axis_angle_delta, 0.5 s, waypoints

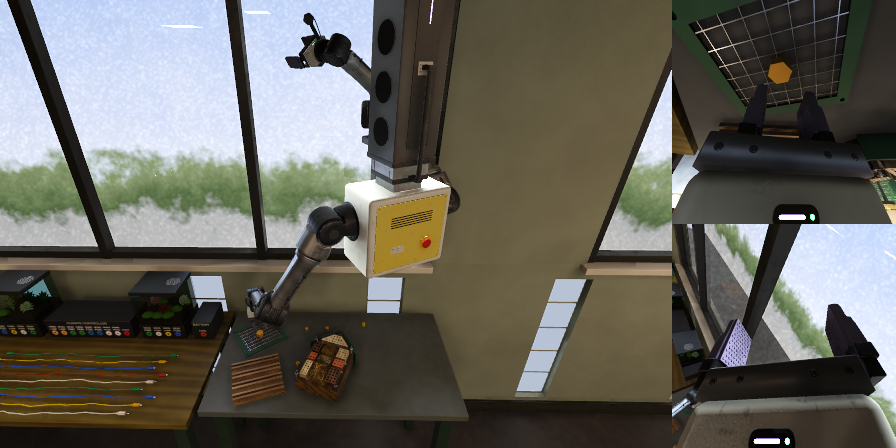R 400 175 1212, 90 44 -1, 36 -72 59, 94. L 393 431 73, 0 0 -100, -25 -97 0, 39. Base. Camera -836 609 1189, 81 -38 -44, -42 -91 0

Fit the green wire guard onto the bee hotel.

right position: 0.0 0.0 0.0
left position: 1.2 0.5 -2.5; rotation: -0.02 0.02 -1.00 6.4
base: 0.0 0.0 0.0
